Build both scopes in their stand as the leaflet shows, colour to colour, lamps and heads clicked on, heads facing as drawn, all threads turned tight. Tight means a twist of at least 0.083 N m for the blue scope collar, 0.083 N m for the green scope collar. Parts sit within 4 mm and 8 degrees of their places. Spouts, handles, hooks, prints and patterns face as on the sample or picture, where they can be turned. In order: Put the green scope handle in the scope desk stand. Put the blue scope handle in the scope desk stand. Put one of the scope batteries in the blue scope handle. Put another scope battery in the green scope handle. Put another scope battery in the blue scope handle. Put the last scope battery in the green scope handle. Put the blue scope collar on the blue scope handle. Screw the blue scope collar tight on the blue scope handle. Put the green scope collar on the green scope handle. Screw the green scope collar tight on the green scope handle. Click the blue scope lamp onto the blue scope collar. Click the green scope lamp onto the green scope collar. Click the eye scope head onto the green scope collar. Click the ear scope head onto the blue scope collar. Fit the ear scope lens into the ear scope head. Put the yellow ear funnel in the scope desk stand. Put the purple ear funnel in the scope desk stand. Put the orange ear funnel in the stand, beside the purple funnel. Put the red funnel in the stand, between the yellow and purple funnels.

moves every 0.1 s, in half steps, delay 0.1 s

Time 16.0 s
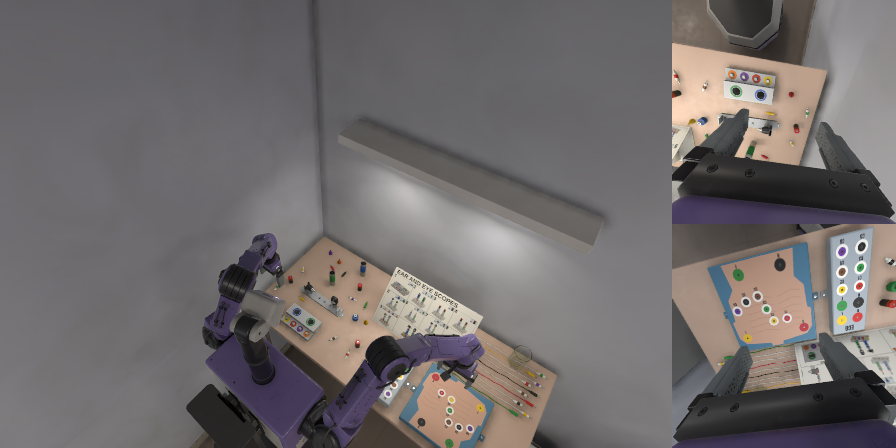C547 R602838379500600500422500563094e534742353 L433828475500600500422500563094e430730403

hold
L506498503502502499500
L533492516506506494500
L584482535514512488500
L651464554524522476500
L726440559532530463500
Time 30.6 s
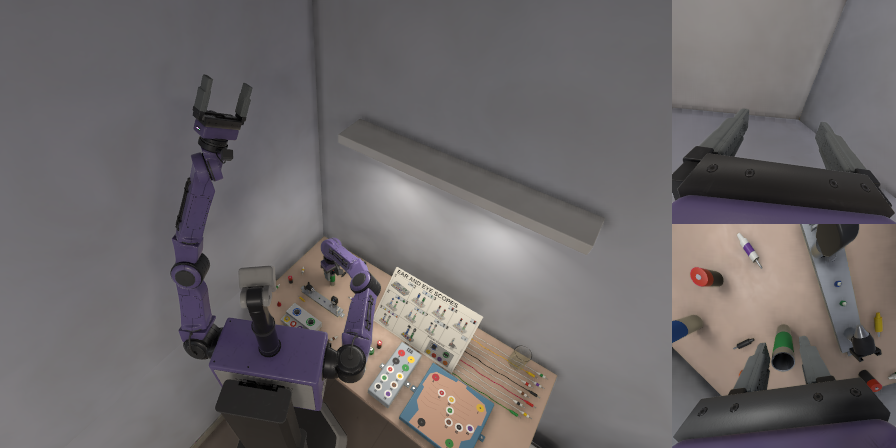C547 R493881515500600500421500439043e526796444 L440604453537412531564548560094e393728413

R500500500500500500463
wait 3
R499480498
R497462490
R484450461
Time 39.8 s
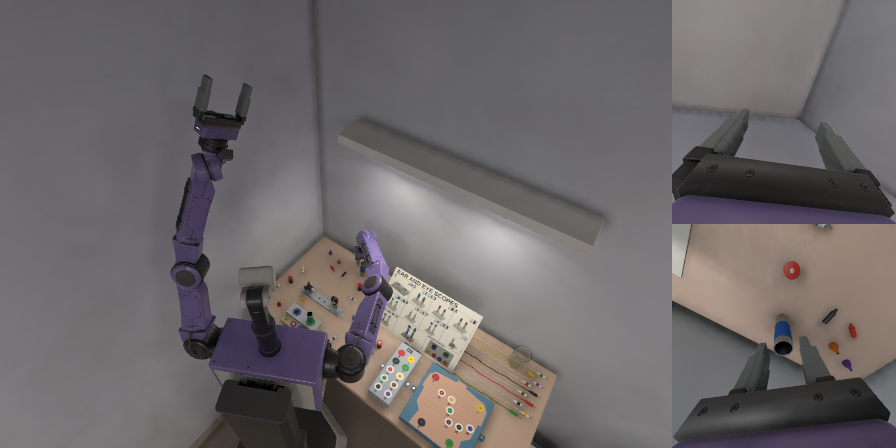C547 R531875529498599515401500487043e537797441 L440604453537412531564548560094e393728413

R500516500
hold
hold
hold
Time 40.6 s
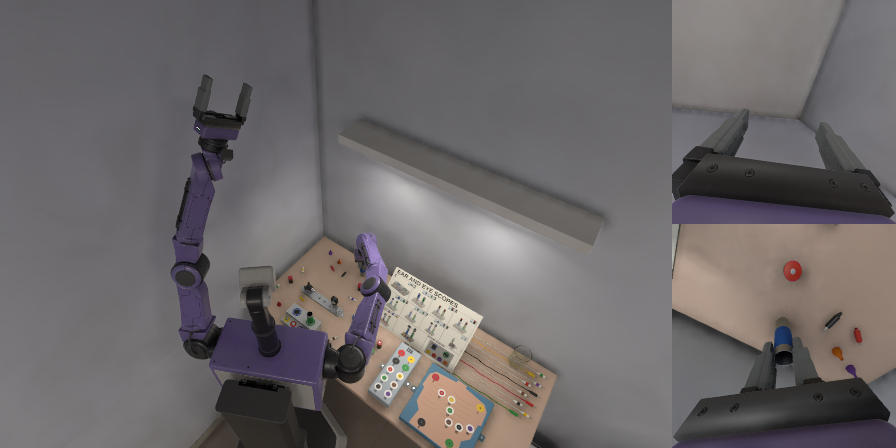C547 R531878529498599515401500487025e536799441 L440604453537412531564548560094e393728413

hold
hold
R495478496
R487458489500498500500
R456448469500492500500e540436481
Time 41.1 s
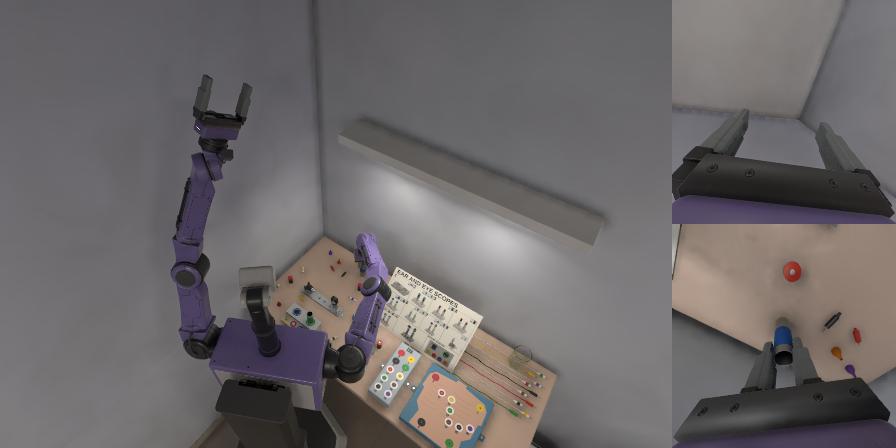C547 R531877529498599515401500487025e536799441 L440604453537412531564548560094e393728413

R422456442500486500500e545426474
R395468422500480500500
R384478412500478500500
R382486409498476501500
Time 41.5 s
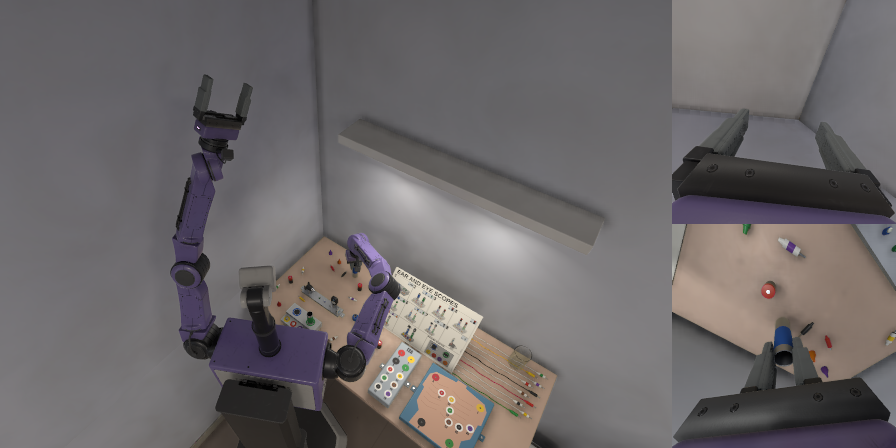C547 R519870520497599515402501479025e542787438 L440604453537412531564548560094e393728413

R379490408498476501500
R379490408498476501500e493456490
R379490408498476501500
R379490408498476501500
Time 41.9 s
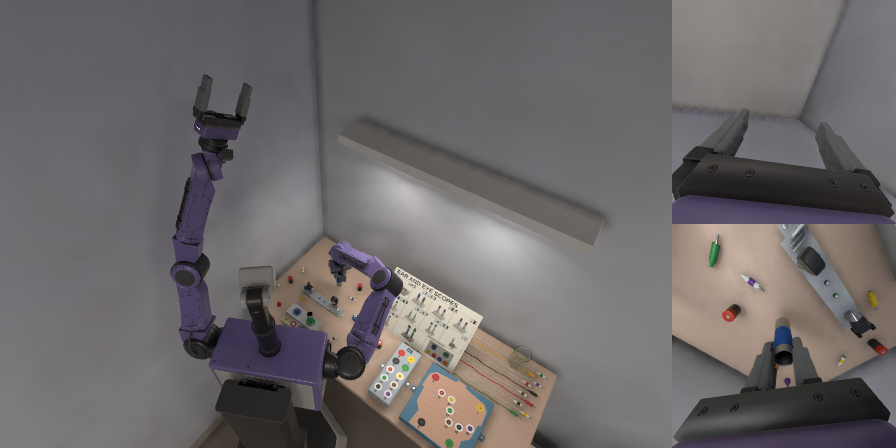C547 R499868506495599515406501466025e543777435 L440604453537412531564548560094e393728413

R379490408498476501500
R380490410498476501500e460468505
R380490410498476501500e454472506
R380492410500476500500e447474507
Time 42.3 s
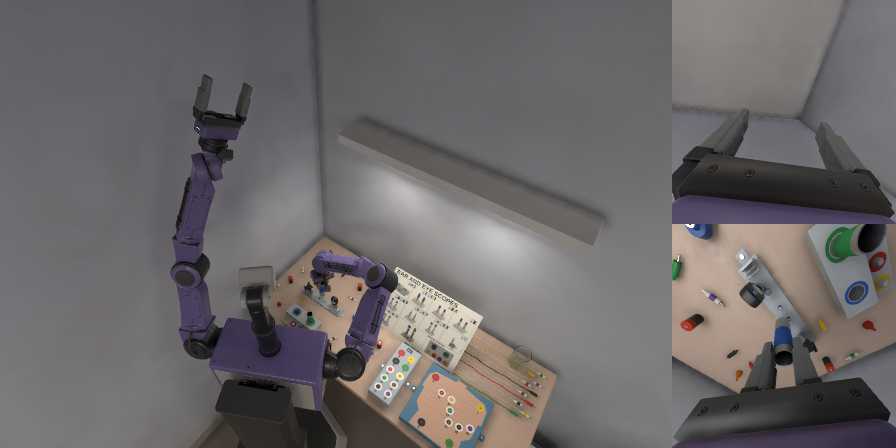C547 R480867491493599514411500454025e538771435 L440604453537412531564548560094e393728413

R383492410500478500500e441476508
R393494416500480500500
R405498428498482501500
R432508448498486501500
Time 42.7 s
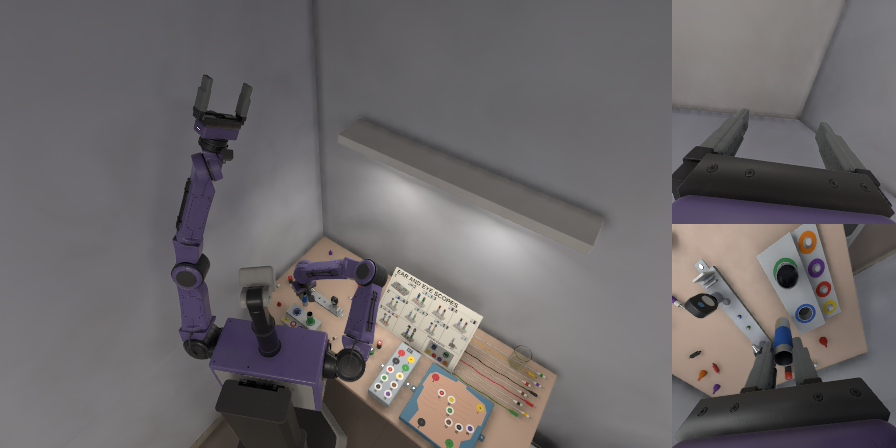C547 R461865477492599513418501443025e529767436 L440604453537412531564548560094e394728413

R455516467
hold
R492508493500498500500
hold
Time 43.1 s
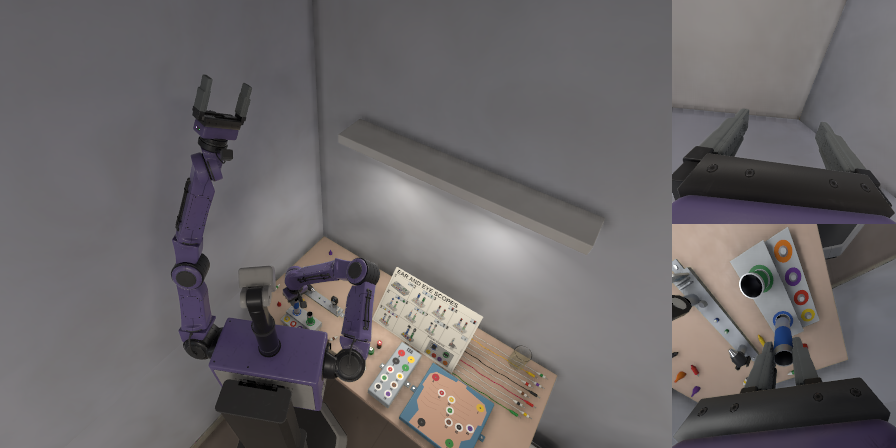C547 R454867471491599512420500440025e523766437 L440604453537412531564548560094e394728413

hold
hold
R500500500
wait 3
R500502500
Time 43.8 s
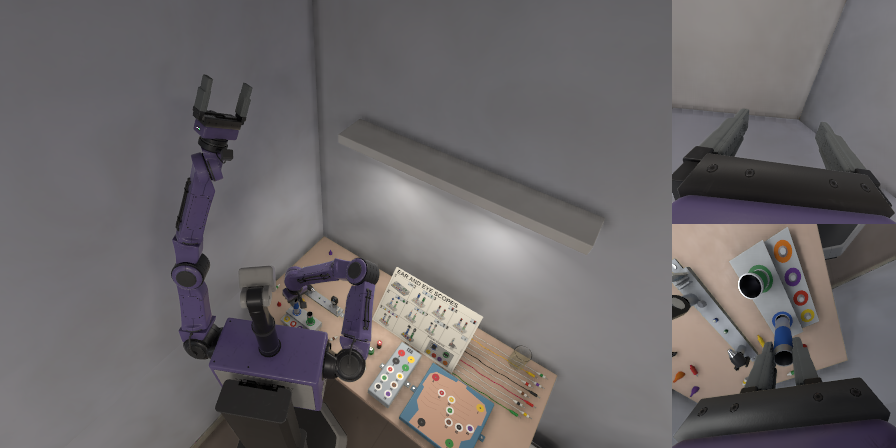C547 R454868471491599512421500439025e522766437 L440604453537412531564548560094e394728413

R500506500
R500510500
R500512500
R500514500
R500514500
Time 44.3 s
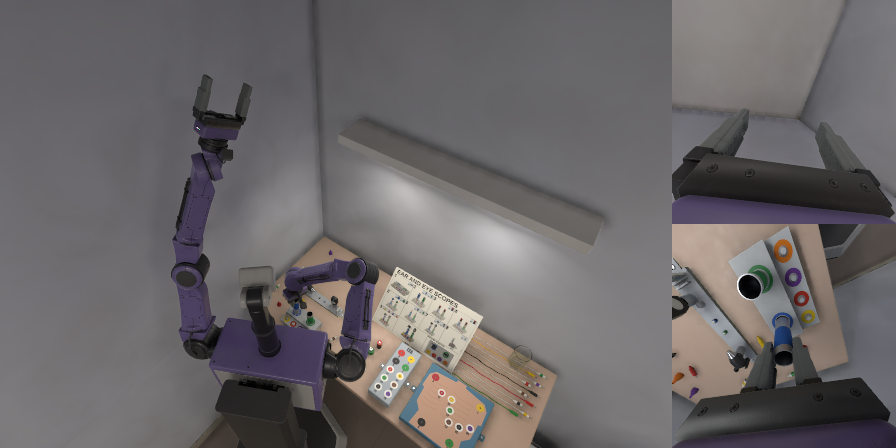C547 R454869471491599512421500439025e522767438 L440604453537412531564548560094e394728413

R500514500
R502512499
R502512499e503512505
R500512500
